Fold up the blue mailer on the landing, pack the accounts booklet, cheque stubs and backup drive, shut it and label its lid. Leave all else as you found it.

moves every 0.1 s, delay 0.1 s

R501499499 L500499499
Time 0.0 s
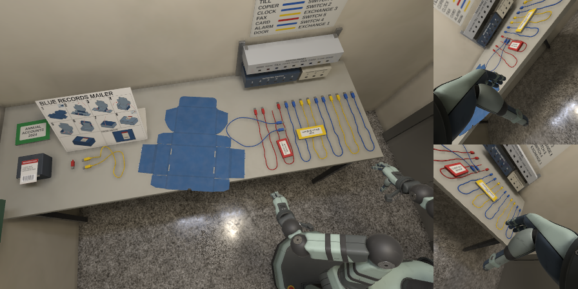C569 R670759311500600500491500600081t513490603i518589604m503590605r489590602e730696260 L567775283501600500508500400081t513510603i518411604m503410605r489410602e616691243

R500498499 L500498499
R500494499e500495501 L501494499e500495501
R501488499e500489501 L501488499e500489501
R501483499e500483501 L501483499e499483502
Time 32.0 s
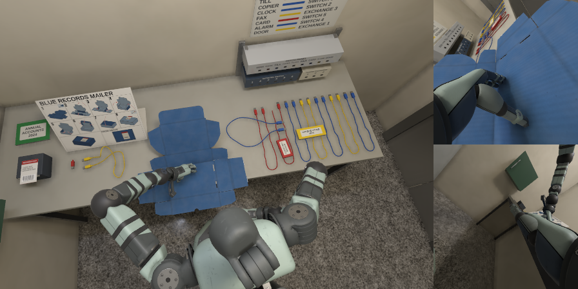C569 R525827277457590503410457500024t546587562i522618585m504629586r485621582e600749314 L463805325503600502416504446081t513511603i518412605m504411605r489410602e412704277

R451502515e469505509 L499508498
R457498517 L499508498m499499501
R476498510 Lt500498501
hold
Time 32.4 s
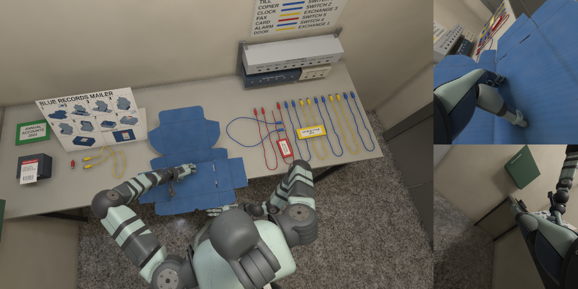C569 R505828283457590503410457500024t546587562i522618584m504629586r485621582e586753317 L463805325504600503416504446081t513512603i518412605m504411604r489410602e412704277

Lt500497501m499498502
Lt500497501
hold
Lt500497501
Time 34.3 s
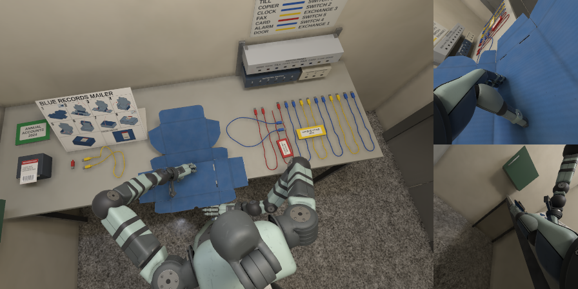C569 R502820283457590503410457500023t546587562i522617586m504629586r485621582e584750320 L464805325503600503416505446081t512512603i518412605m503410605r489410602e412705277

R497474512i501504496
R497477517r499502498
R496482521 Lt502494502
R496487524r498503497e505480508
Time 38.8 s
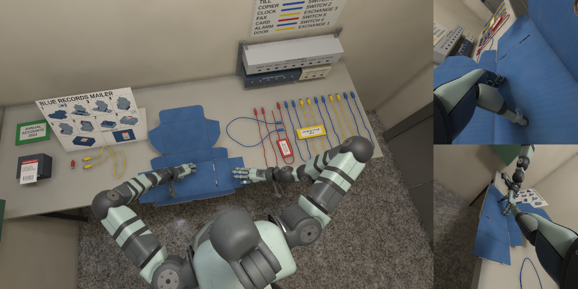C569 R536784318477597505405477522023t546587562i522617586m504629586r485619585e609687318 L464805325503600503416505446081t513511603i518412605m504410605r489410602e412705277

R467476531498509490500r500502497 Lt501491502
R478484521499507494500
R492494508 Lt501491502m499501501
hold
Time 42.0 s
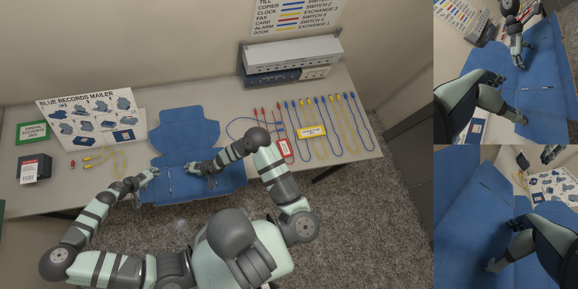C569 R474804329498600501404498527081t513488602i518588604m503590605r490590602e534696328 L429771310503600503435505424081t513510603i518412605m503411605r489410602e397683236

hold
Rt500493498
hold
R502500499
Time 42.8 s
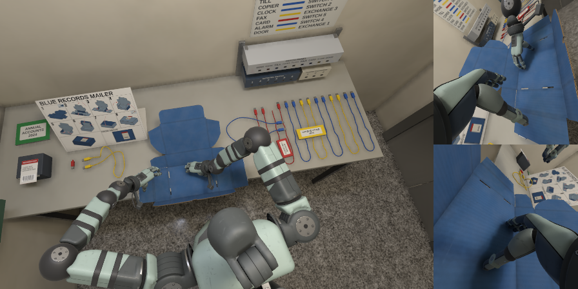C569 R475805330498600501404498527081t512490603i518589604m503590606r490590602e534696328 L430771310503600503436504423081t513510603i518412605m503411605r489410602e397682237

hold
R501499500500499500500
B499501499
R502499502 B498503499
R502500502 B497504498
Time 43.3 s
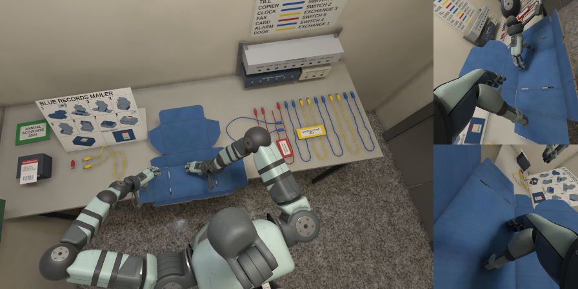C569 R475805330498600501404498527081t512490603i518589604m503590606r490590602e534696328 L430771310503600503436504423081t513510603i518412605m503411605r489410602e397682236

R502499503 B497504497
R502499504500499500500 B496505497
R503500506 L502499500 B495507496
R503500506 B495508495
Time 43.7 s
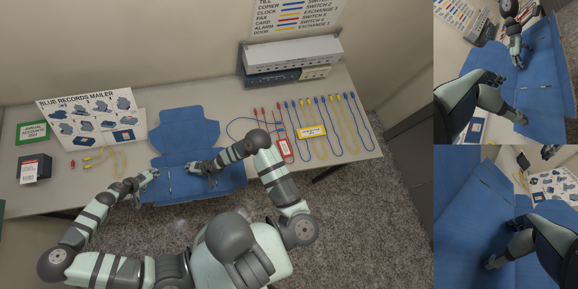C569 R475805330498600501404498527081t512490603i518589604m503590606r490590602e535696326 L429771309503600503435504424081t513510603i518412605m503411605r489410602e395682235

R503499505500499500500e505504503 B494508495
R503499507 B493508495
R504499508501499500500 B493509495
R504499508 B493511494
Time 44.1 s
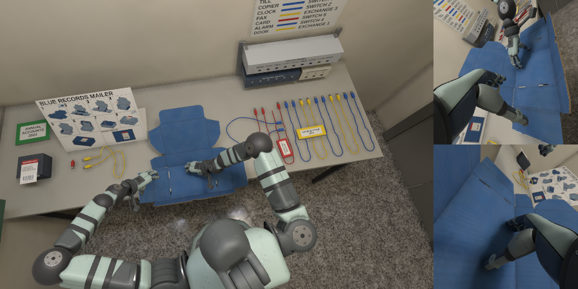C569 R475805330498600501404498527081t512490603i518589604m503590606r490590602e536697323 L428771306503600503434504425081t513510603i518412605m503411605r489410602e393682234

R503499509500498500500 B492511493
R503500509 B491511493
R504500510500499501500 B491512493
R506499510500499501500 B491513492
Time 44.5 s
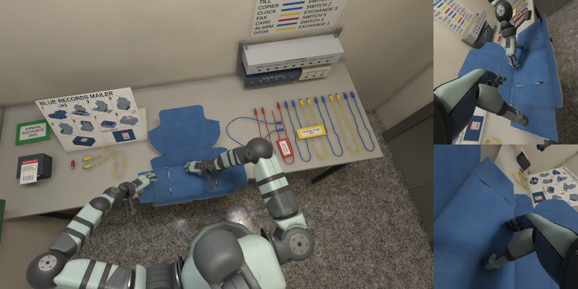C569 R475805330499600501404498527081t512490603i518589604m503590606r490590602e536697319 L426771303503600502432504426081t513510603i518412605m503411605r489410602e390682231

R505499511500498500500 B491513492
R504499511 B490513492
R504500511500499500500 B490513492
R504500510500498500500 B490513492
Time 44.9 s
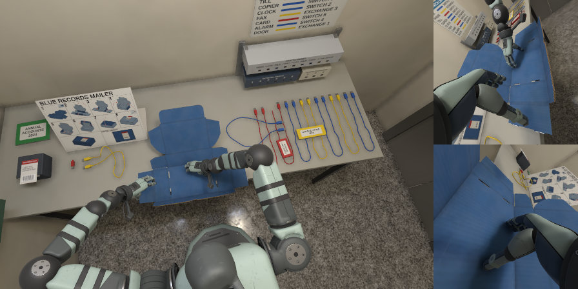C569 R475805331498600501404498527081t512490603i518589604m503590606r490590602e536698313 L424771300503600502431504428081t513510603i518412605m503411605r489410602e386682229

R505499510 B491513493
R505499511500499500500 B491514492
R504500511500499500500 B490514492
R504500511500498500500 B490513492
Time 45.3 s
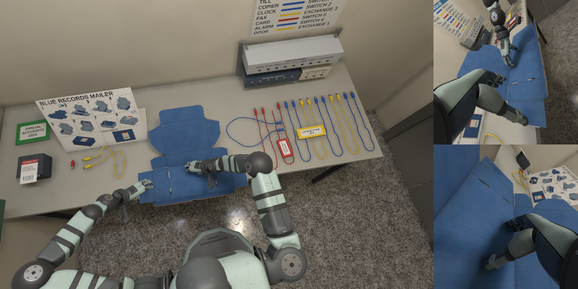C569 R475805331499600501404498527081t512490603i518589604m503590606r490590602e535699307 L422771296503600502429504430081t513510603i518412605m503411605r489410602e382682226

R504499510 B491512493
R504499510501499501500 B491512493
R504499510501499501500 B491512493
R504499509500498500500 B492511493
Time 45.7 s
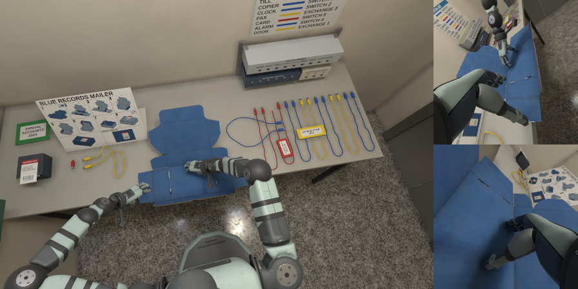C569 R475805331498600502404498527081t512490603i518589604m503590606r490590602e534701301 L419771292503600502427504431081t513510603i518412605m503411605r489410602e378682223

R504499508 B492511493
R504500508500499500500 B492510494
R503499507 B493509494
R503499506500499500500 B494509495
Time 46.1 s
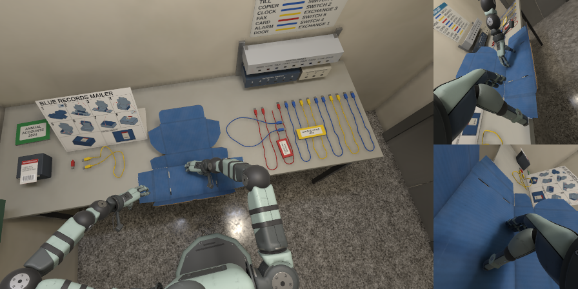C569 R475805331499600501404498527081t512490603i518589604m503590606r490590602e533702296 L417771290503600502426504433081t513510603i518412605m503411605r489410602e375682221

R504500506 B494508495
R503500506 B495507496
R502499504500499501500 B496506497
R502499503 B497505497
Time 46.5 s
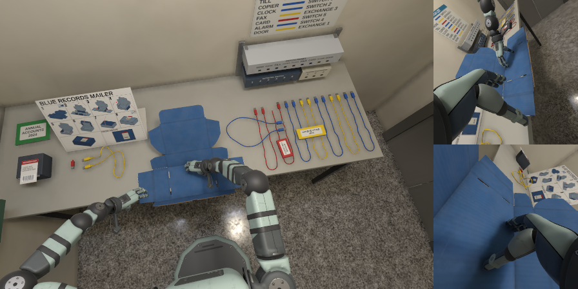C569 R475805331499600501404498528081t512490603i518589604m503590606r490590602e531704293 L416771288503600502425504434081t513510603i518412605m503411605r489410602e372682220

R502499503 B497504497
R502499502 B497503498
R502499500
B499501500
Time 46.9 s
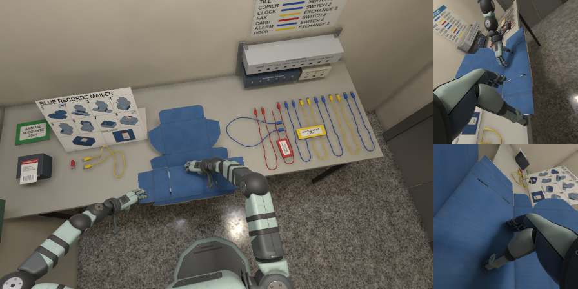C569 R475805331498600501404498528081t512490603i518589604m503590606r490590602e531705291 L415771287503600502425504435081t513510603i518412605m503411605r489410602e371682219

R502499500
hold
hold
hold
R501498499 L501500499
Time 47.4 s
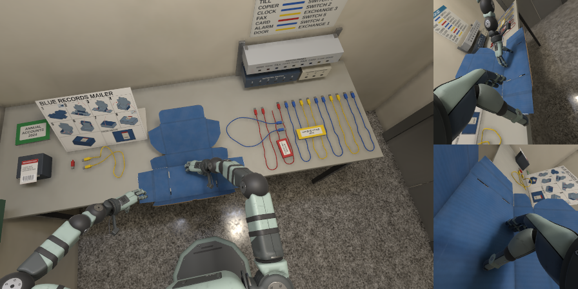C569 R476805331498600501404498528081t512490603i518589604m503590606r490590602e531705290 L415771286503600502425504435081t513510603i518412605m503411605r489410602e371682219

Re500502500 L501504499e501505502
Re501503500 L501508499e501510502
Re501503499 L501512499e501513502
Re502503499 L502514499e501516502
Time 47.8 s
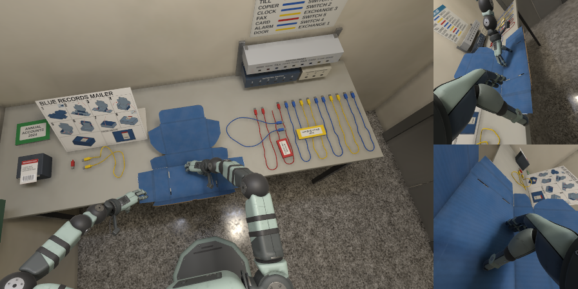C569 R475805331498600501404498528081t512490603i518589604m503590606r490590602e531705290 L415774286503600502425504434081t513510603i518412605m503411605r489410602e371685219

R502499499e502504499 L501516499e500518502
Re502504498 L501516499e500518502
Re502505498 L501516499e501517502
R501500499e501505498 L501514499e501515502
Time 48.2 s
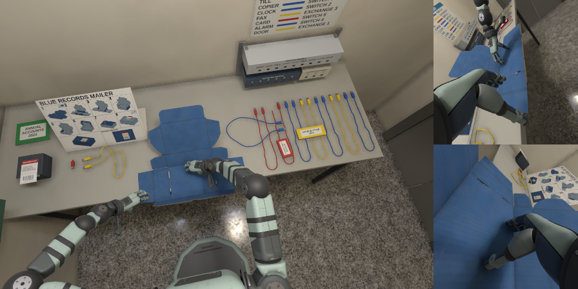C569 R476805331498600501404498528081t512490603i518589604m503590606r490590602e532706290 L415781287503600502425504435081t513510603i518412605m503411605r489410602e370692219

Re501504499 L501509499e501511502
L501505499e501506503
hold
L502500499
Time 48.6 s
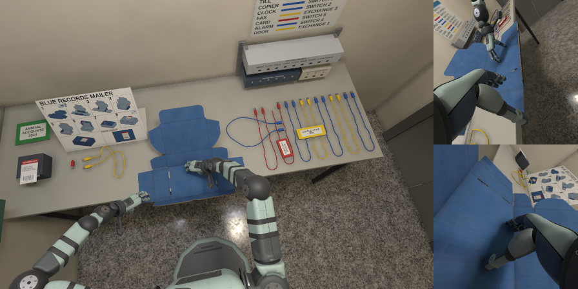C569 R475805331498600501404498528081t512490603i518589604m503590606r490590602e533707289 L415786287503600502425504434081t513510603i518412605m503411605r489410602e371697219

hold
hold
R502500498 L500493478501501499500
R502501498 L501489458502503498500
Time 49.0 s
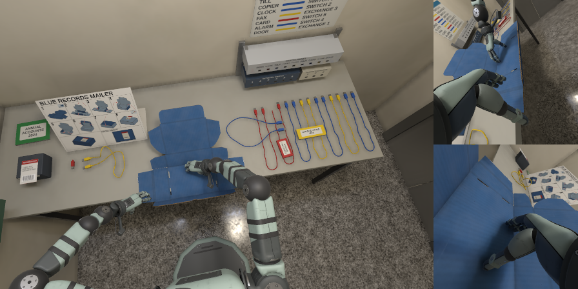C569 R476805331498600501404498528081t512490603i518589604m503590606r490590602e533707289 L415786286503600502425504435081t513510603i518412605m503411605r489410602e371697219

R502500496501500500500 L510498456503504497500
R502500496 L518512467502503498500
R503501499501499500500 L524526485e500507517
L527534499500501500500e505504540
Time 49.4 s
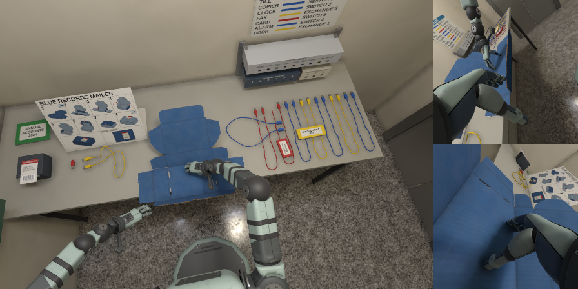C569 R476805329498600502404497528081t512490603i518589604m503590606r490590602e533707289 L419786270507600506422509438081t513510603i518412605m503411605r489410602e366702203

R503502501 L519523503
L508507501
Rm499499500 L501499498
hold
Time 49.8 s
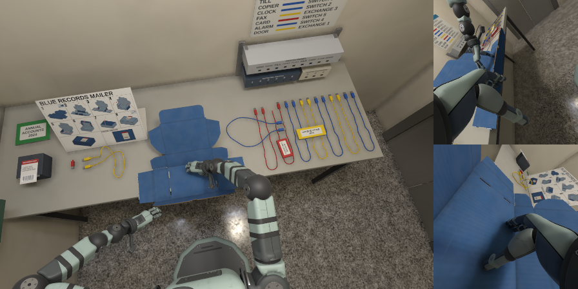C569 R476806330497600502404497527081t513489603i518589604m504591605r490590602e534706289 L426796271507600506421509439081t513510603i518412605m503411605r489410602e367704215

R501501499
R501504499
R501506499
R502508499
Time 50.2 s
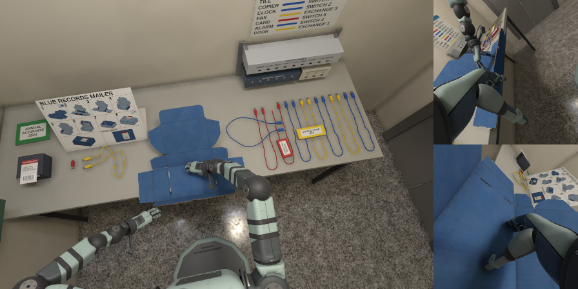C569 R476806330497600503404497527081t512489603i518589604m503589605r490590602e533707289 L426796270507600506422509439081t513510603i518412605m503411605r489410602e367704214

R502510499
R502511499
hold
Rm500502501
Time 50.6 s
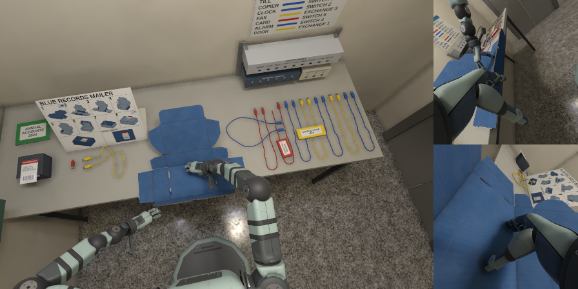C569 R476806330497600503404496527081t512488603i518589604m503588605r490590602e533708289 L426795270507600506422509439081t513510603i518412605m503411605r489410602e367704214

Rt501503501
R503511498
Rt501504501
Rm499503501
R503512498t501505502 L500498500
L499498500
Rt500506502m499504501 L498508507
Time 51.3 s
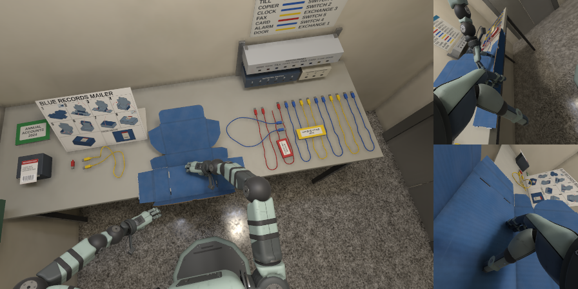C569 R476806330497600503404496527081t513487602i518589604m504588605r490590602e533708289 L426795270507600506421509439081t513510603i518412605m503411605r489410602e367704214

L499518517
Rt501506501 L499514526
L498503531
Rm499504501 L500498533
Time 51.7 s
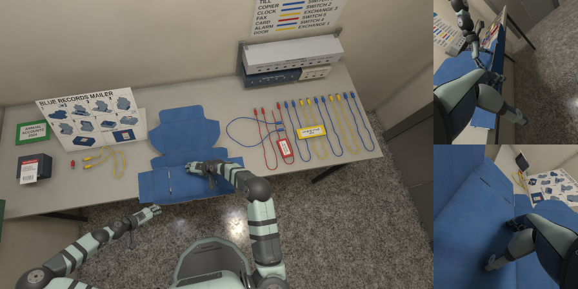C569 R476806330496600504404496527081t513488603i518589604m504589605r490590602e533708289 L425800276507600506421509439081t513510603i518412605m503411605r490410602e369705222

Rt500507502 L503497533
Rt500507502 L507497532
Rt500508502m498503501 L511497530
R502512498m498504500 L518497525
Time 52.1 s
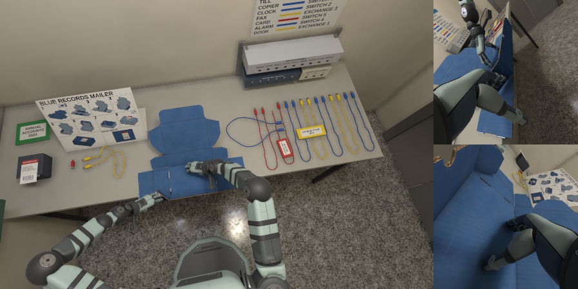C569 R476806330497600504404496527081t513489603i518589604m504589606r490590602e533708289 L427799290507600505421509439081t513510603i518412605m504411606r490410602e375704233

Rt500509502 L524499518
Rt500508502m498504500 L528501507
Rt500507501 L530503497i500497499
R501511498t500506501 L529505488e506505509
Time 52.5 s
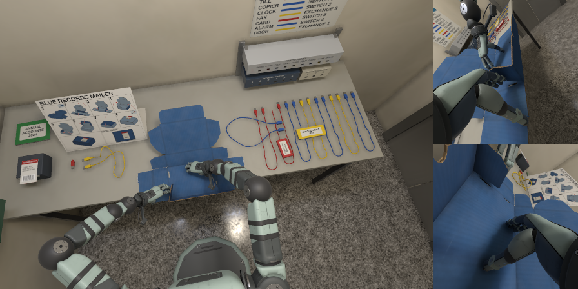C569 R476806330497600503404496527081t513489603i518589604m504590606r490590602e533708289 L436799297507600506422509439081t513510603i518413605m503411605r490410602e381704242

Rt500505501 L525506485i500497499
Rt500504500 L514504490i501498499
Rm498502500 L501500498i501498499
L482490503
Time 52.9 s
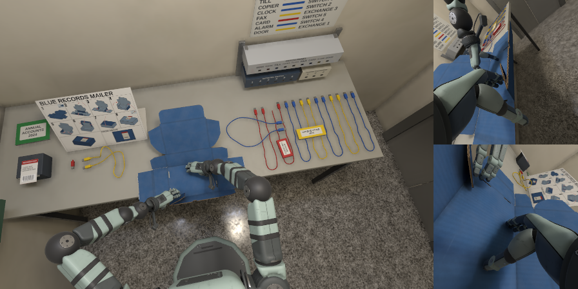C569 R476806330497600503404496526081t513489603i518589604m504591606r490590602e533707289 L446800292507600506422509439081t513510603i517411604m503411605r490410602e383705246

Rt500507502i500497501m499497500 L464482507
Rt500517504i500491503m500493501 L455485512
Rt501529503i499484503m500489501 L453491518i500498499
R502511499t501530504i499486503m500491502 L455493523
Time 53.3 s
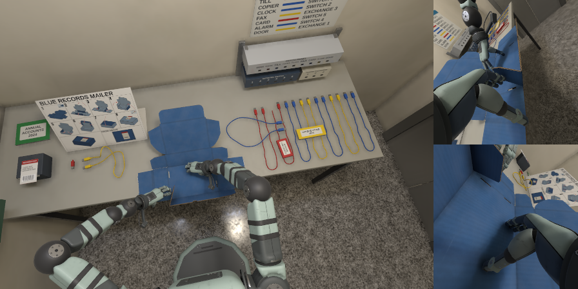C569 R476806330497600503404497526081t512488602i518586605m503590605r490590602e533708289 L433795295507600506422509439081t513510603i518412605m503411605r490410602e378702238

Rt501522504i500494501m500494501 L459494527
Rt501514503i500501500m500498501 L463498532
Rt500507502i500504499m500499500 L468503537i500497499
Rt500504501i500507498m500501500 L475510541
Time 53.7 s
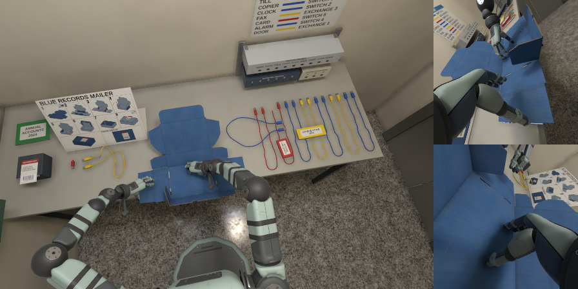C569 R476805330498600503404497527074t512495605i517577607m503586605r490590602e533707289 L414793307507600506421509439081t513510603i518414605m503411605r490410602e378703238

Rt500502500i500507498 L482514540
Rt501500500i500507498m500502500 L490510525
Rt500499500i500507498m500503500
Rt500499500 L501499501
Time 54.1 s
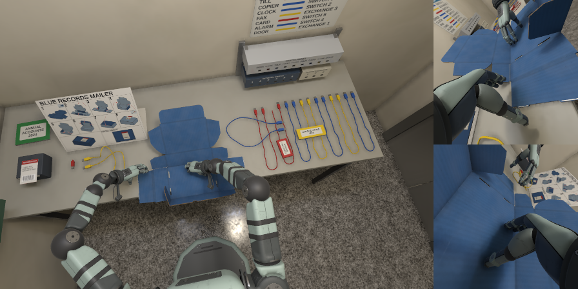C569 R476806330498600503404497527077t513493604i517581607m504585605r490590602e533707289 L406797322507600505421509439081t513510603i518412605m503411605r490410602e383712248

Ri501505499 L501499500
Rt500498500 L500501503
Ri500503499m500504501 L493507518
R504513498 L488513533
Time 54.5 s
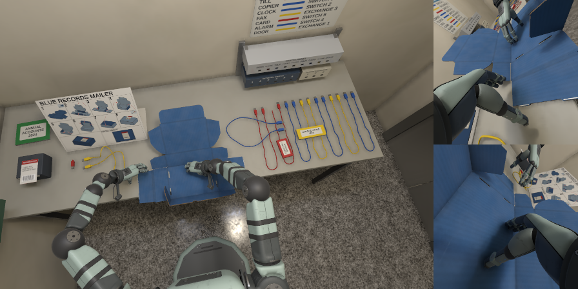C569 R476806330498600503404497527080t513493604i518587605m504585605r490590602e533707289 L406798323507600506421509439081t513510603i518412605m503411605r490410602e384713248

R504513498 L499515535
L517512530
Rt500499500 L523502513
L520491491
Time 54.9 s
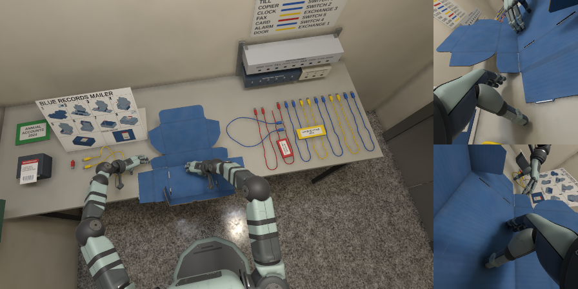C569 R475806330497600503404496527081t513492604i517588605m504584605r490590602e533707289 L406803337507600505421509439081t513510603i518412605m503411605r490410602e394727258

R505512497m499505500 L517487478
L514490472i501498499e482472483
L515493472i501498499e484479484
L519494476e489483487
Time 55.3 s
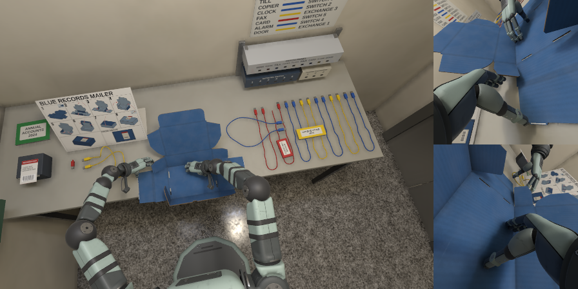C569 R475806330497600503404496527081t513492604i517588605m504585605r490590602e533707289 L413799329507600506422509439081t513510603i517412605m503411605r490410602e389716253

L524495482i501497499
L529495488i501496499
L531497494i501495498
L532498500
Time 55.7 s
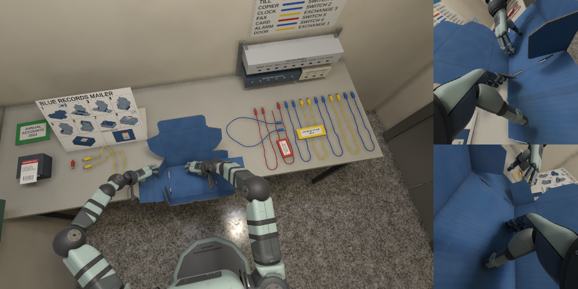C569 R475806330497600503404497527081t513492604i517588605m504585605r490590602e533707289 L423797320507600506422509439081t513510603i517412605m503411605r490410602e386709249

L532502504i501497499
L531505508
L530509510
L527512512i501500500
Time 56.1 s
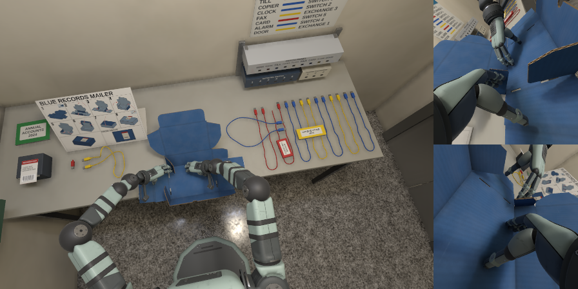C569 R475806330497600503404497527081t513492604i517588605m504585605r490590602e533707289 L436797322507600505422509439081t513510603i518409603m503411605r490410602e391709254

L518509509i500502501
hold
L493492493i499502501
L481481483r500499500
